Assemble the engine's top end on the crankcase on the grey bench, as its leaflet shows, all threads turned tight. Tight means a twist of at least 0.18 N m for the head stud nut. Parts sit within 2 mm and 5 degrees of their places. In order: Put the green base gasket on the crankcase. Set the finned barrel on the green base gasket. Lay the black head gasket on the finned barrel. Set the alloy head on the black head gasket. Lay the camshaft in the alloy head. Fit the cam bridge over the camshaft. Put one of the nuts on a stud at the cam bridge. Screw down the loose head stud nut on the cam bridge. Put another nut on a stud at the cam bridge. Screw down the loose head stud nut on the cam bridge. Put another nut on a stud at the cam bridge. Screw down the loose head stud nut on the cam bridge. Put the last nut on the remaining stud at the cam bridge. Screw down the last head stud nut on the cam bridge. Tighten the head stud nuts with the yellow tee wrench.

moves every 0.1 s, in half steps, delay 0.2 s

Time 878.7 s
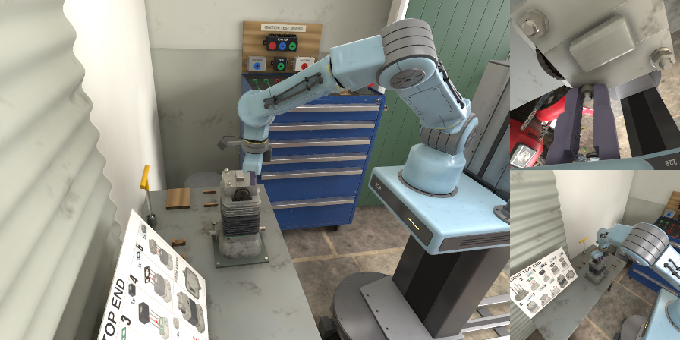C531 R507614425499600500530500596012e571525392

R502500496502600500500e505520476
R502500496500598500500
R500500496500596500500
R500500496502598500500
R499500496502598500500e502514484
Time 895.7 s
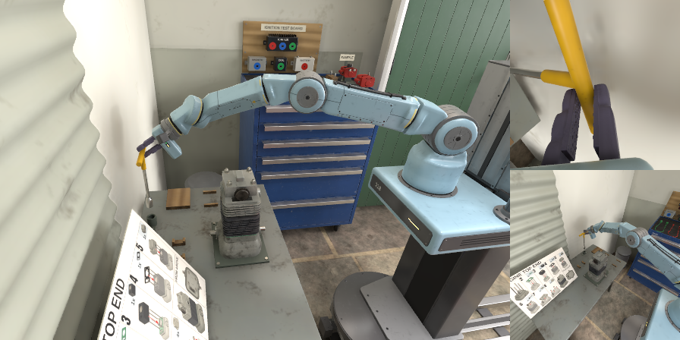C531 R421601447420553471448415489014e541557454

R541406481503484494500
R564418474505476491500
R581438466508470487500
R591450461508466485500
R596456459508466485500
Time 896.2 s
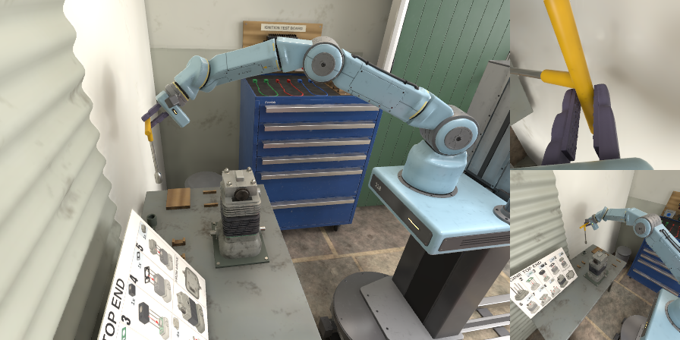C531 R435578442430559461445420477014e550532452

R596456459510466485500
R598454458510464485500
R596454459508464485500
R593456461508464485500
R585464464508468487500
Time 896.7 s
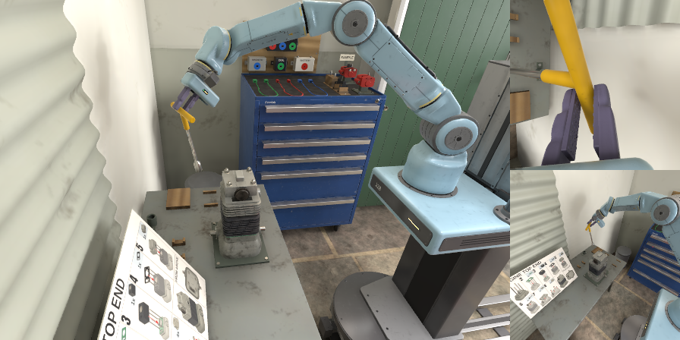C531 R458567432451571449445429455014e561515451

R555496477505478491500
R519526490
R500528498
hold
hold
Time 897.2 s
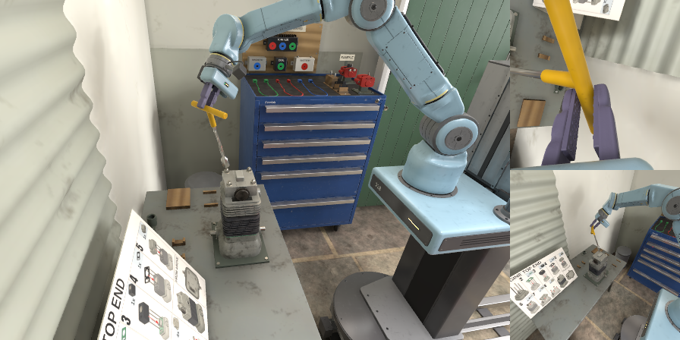C531 R473565426468576444449436442014e568506449

hold
R498506498
R499512496
R498512498
R500510500
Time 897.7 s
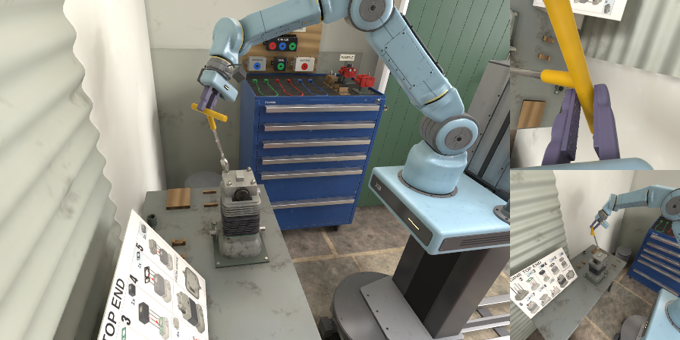C531 R473566426467576444449436442014e568507449

R505504507
R511500511498500502500
R516494518493500505500e515484512
R519492523489500509500e521482523
R525492529482500514500e526480537
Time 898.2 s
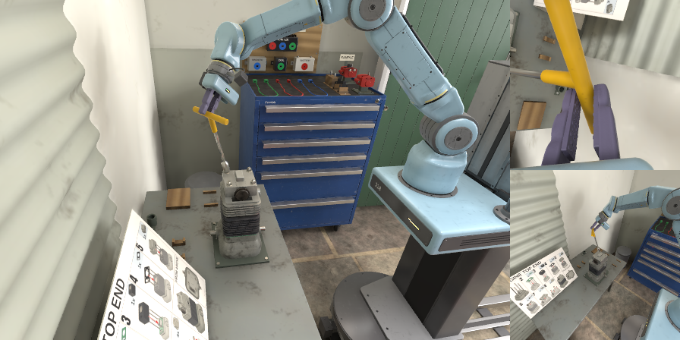C531 R474568427466575443450434443014e568506450

R530492534478500517500e530480548
R532496536477504519500
R530498534480508518500
R521502525489518511500
R507506511496526501500
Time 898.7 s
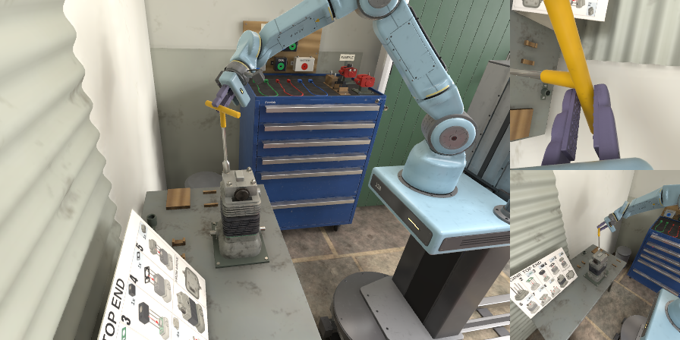C531 R482565436453555431463417459014e577500463

R502506500500528498500
R502506500498528498500
R502506502498530498500
R502506500498530496500
R502506500498530496500
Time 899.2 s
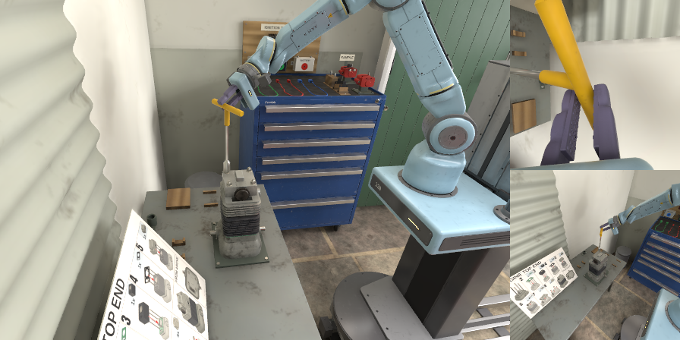C531 R483565439438552442458415469015e582496462

R502506500497530496500
R502506498497530496500
R502506498496530498500
R502506498496520498500
hold
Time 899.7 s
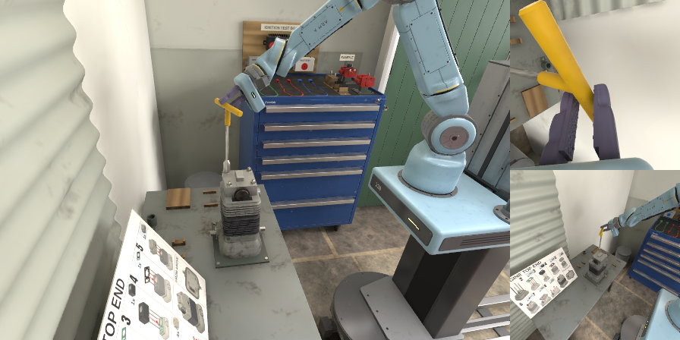C531 R484565440425552460451415480016e587492457

R500506496
hold
R499506494497500496500
R499506494497494496500
R499504492497484496500
R497504492497472496500
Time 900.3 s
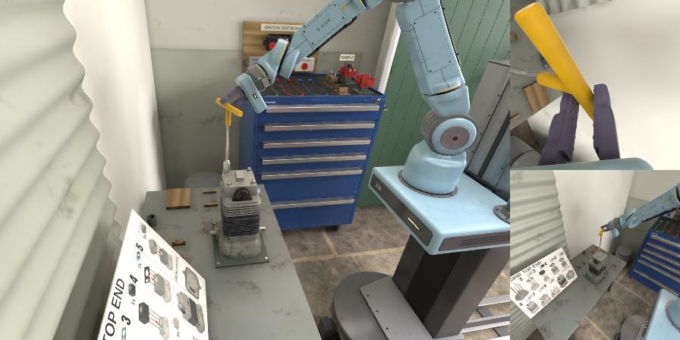C531 R484565440423552463451415482016e588491456

R497504492496466498500
R499500494496468498500
R499494494499472496500
R500474496499482496500
R503460492500490498500
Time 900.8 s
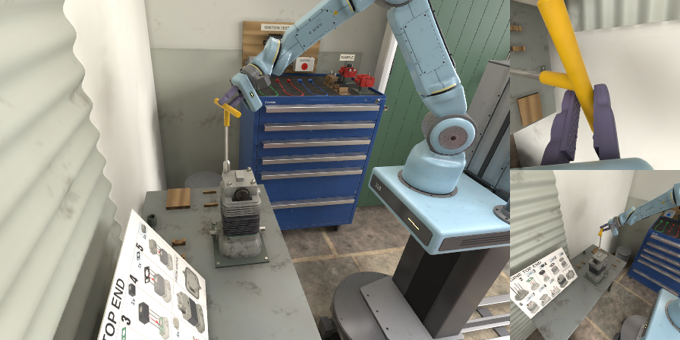C531 R483566439434553446455415472014e584494460

R513466475504484497500
R522488454511470493500
R530500433515458492500
R538504422518450488500
R540506418520446486500
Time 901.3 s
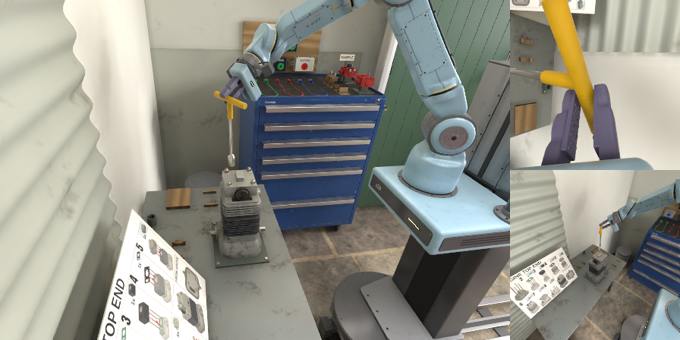C531 R487560431452559436459420457014e584494457

R540508420520446486500
R537508430518454488500
R529508445513462492500
R518516466507476495500
R508526485504488497500
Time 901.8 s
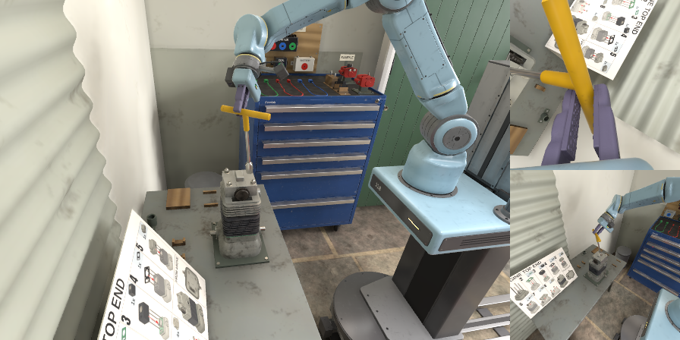C531 R496561412488574434475433430014e579497451

R504520497
R500506498
R500498500
hold
hold
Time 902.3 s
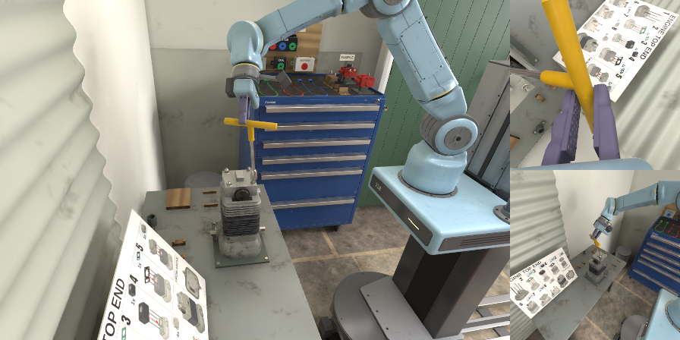C531 R499565407498577436482437425014e576499449

R500504500500504504500
R502510498501506506500
R502510500
R500508500500502500500
R501504508
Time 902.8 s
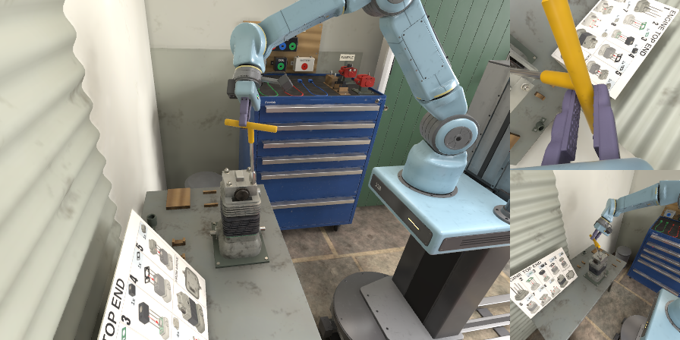C531 R499567407494577436482436425014e577498448

R504500515496500500500
R505496523492500503500
R507494529485500504500
R510490537479500506500
R511490544473500507500
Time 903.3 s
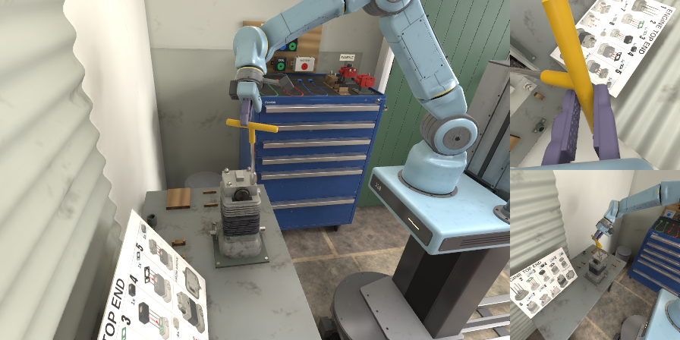C531 R500567412492572431483431430014e578498453

R510494548471504507500
R509498545473508507500
R507500529481516504500
R503502512494524501500
R502504500500528498500
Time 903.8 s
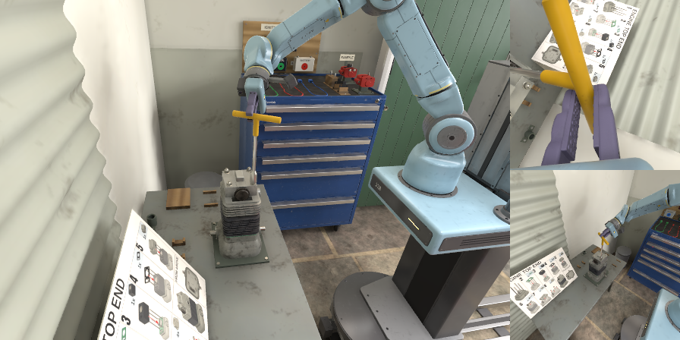C531 R502566423483553417484416449014e581498465

R500504502500530498500
R500504504500530496500
R502504502500530496500
R502504502500530496500
R502504502499530496500
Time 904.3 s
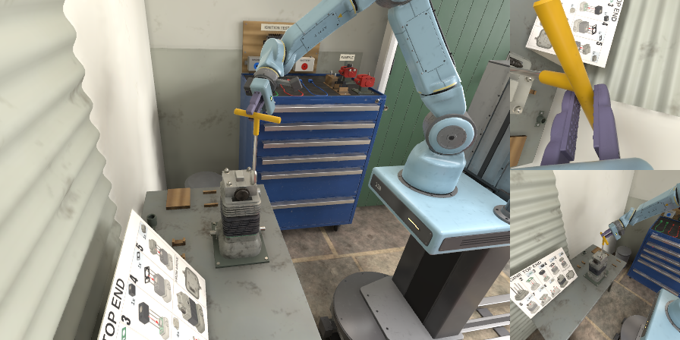C531 R502566424462553424473415454015e588492462

R502504502498530496500
R502504500499528496500
R502504498498520496500
hold
hold
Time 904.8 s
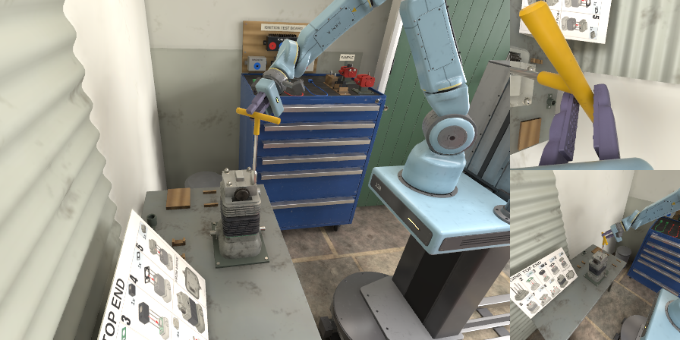C531 R502566425446553434464415461016e593488458

R500504496497494496500
R501504494498484496500
R501502494499476496500
R501500494499470496500
R501494494499474496500
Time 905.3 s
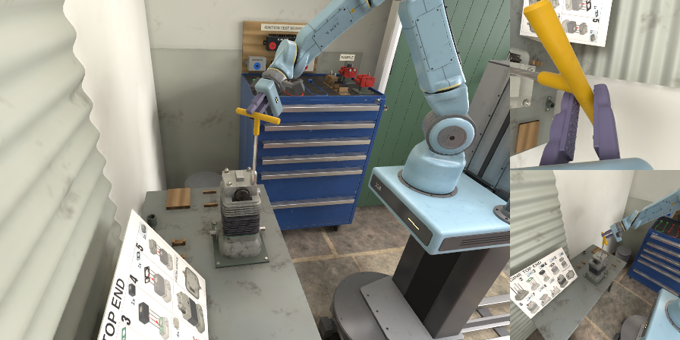C531 R502566424453553429468415458015e591490460

R500484498500480496500
R503468504498488498500
R502462516496492501500
R501474542487488506500
R499492570479480507500
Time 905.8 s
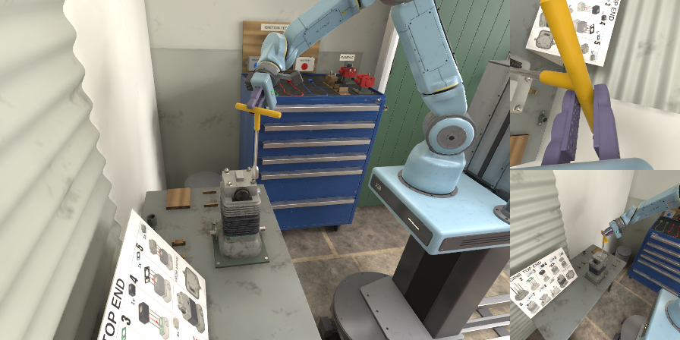C531 R503561424467553422473415454014e588492461

R499502589475476509500
R501504589474476511500
R502506583477476509500
R501510577479478508500
R500518548485486506500
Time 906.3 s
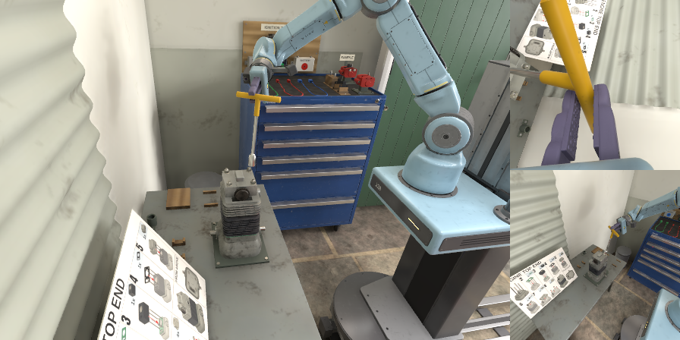C531 R503560447482532407489405469014e581504482

R502524520492494503500
R502516504
R500506502
hold
hold
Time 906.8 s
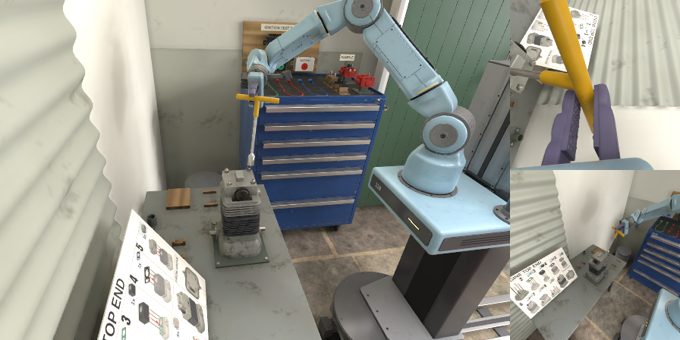C531 R503564453488525404494403476014e578511490

R500506500
R498510500500504502500
R498512500
R500508498
R499504494
R498500486502500498500
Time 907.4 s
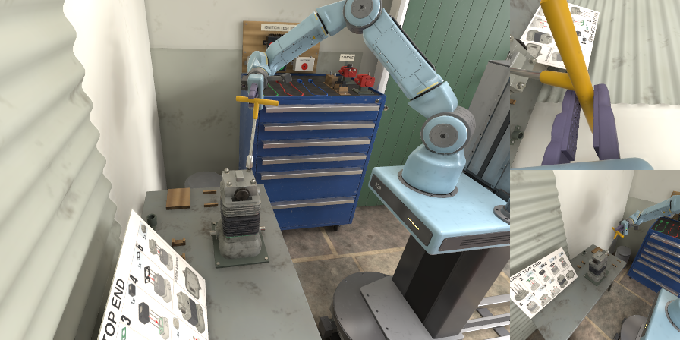C531 R503566453486525404494403476014e578511490

R495498477508500497500
R493494471515500496500
R492494463521500494500
R491496457527500495500
R490498452529504493500
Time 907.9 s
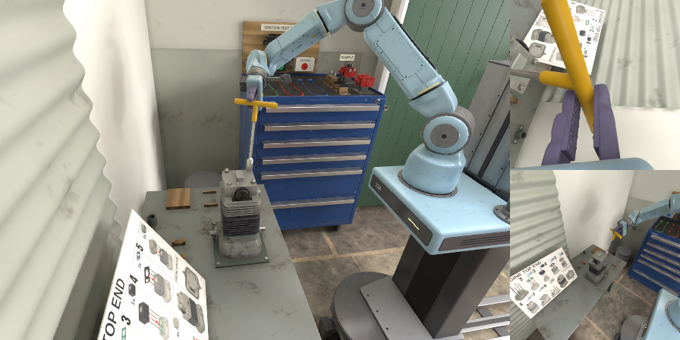C531 R502566448486533407491406468014e577507483

R489500456529508491500
R493502475519516494500
R499502496506524499500
R501500506500528500500
R499500506500528498500
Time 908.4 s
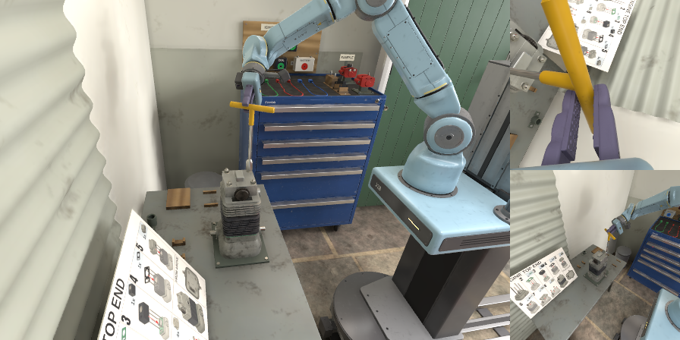C531 R499566438481553418483415449014e580500471

R500500504500528498500
R502500504500528500500
R501500504498530498500
R502500504498530498500
R501500504498530498500
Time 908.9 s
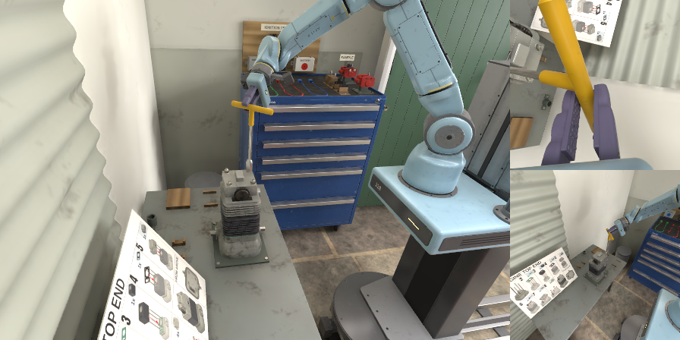C531 R499566440460553425472415455014e587494467

R502500502498526498500
R502500500498518498500
hold
hold
hold
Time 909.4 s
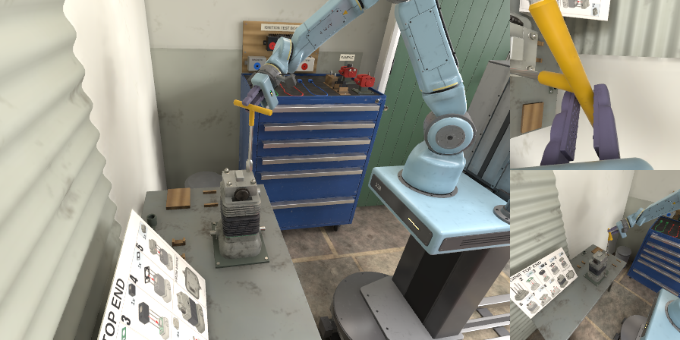C531 R499566441445553435464415462015e591491464

R502500500496514498500
R502500502496526498500
R504500500498522498500
hold
hold
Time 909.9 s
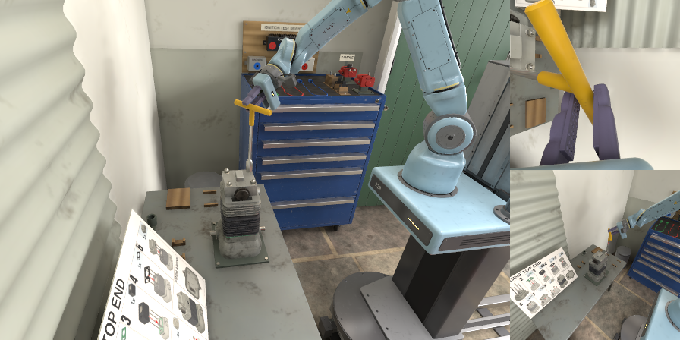C531 R499566441438552441460415466015e594489462

hold
R500500498497494496500
R500500496497484496500
R500500496498474498500
R500496496498472498500
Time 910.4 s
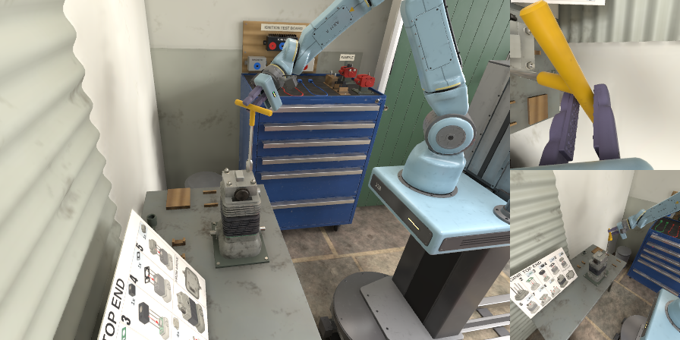C531 R499566441440552440460415466015e593490463

R500486496498478498500
R500476496498486500500
R500468496498494502500
R499466492493502505500
R496480479484512516500
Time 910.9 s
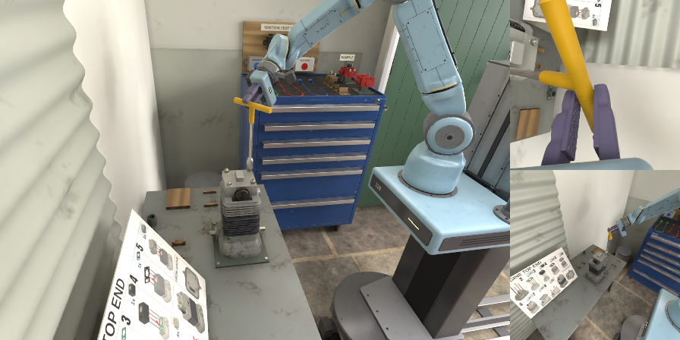C531 R499563440453552429467415459014e590492465

R496498469475516523500
R495508471473518523500
R497510477477516519500
R498518486486510512500
R499526492493504505500
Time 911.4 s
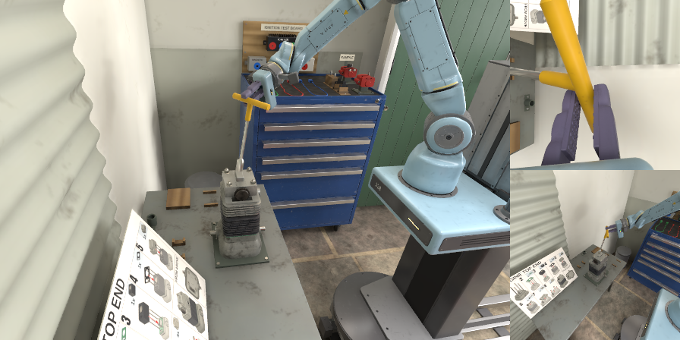C531 R498560434439532428477405477014e591491466

R500518498498502502500
hold
hold
R500500500
hold
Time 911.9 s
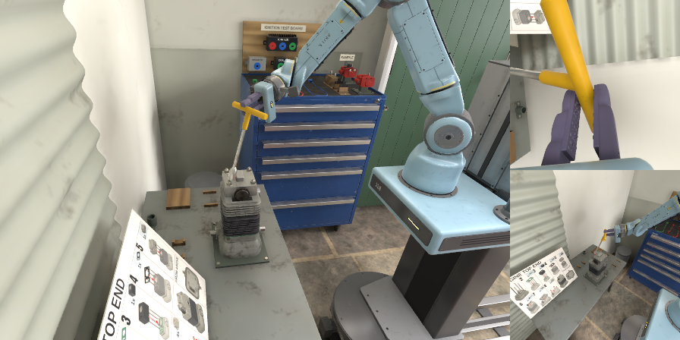C531 R498564432434524429482403484014e588494468

R500506500500500502500
R502510502500502504500
R500510502
R500508500
R495504495
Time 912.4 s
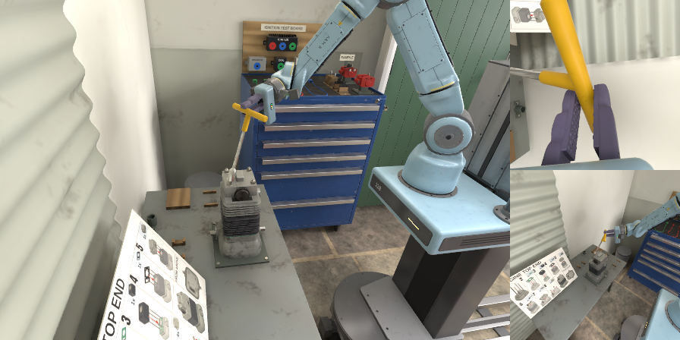C531 R498566432433523430484403484014e587494468

R489500491500500498500
R484498484505500493500
R478496479512500487500
R473494473516500484500
R469496470517500480500
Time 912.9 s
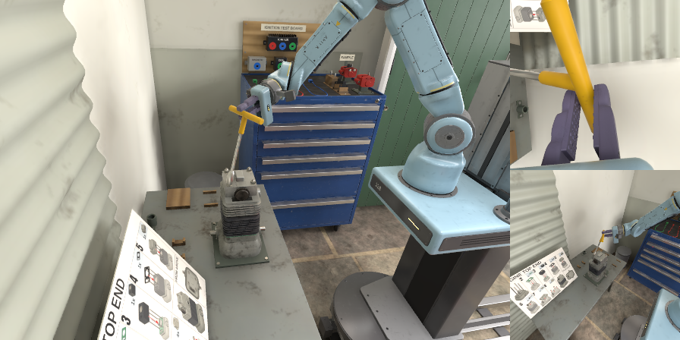C531 R494566429434529431479404480014e586494465

R467498470519504478500
R467500470519510478500
R480500483512518487500
R494500497502526496500e514490486
R503500506500528500500
